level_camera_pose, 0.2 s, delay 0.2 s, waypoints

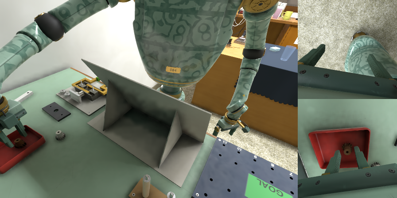R -418 435 324, 0 100 -1, 34 1 94, 36. L 455 691 576, 0 100 0, -95 0 -31, 110. Base. Camera 1277, 3 61 79, 100 -4 0
R396609331500600499534501594036 L614673394500600500405500469110 B500500500

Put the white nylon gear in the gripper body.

R406600335500600500515500599036 B500500501
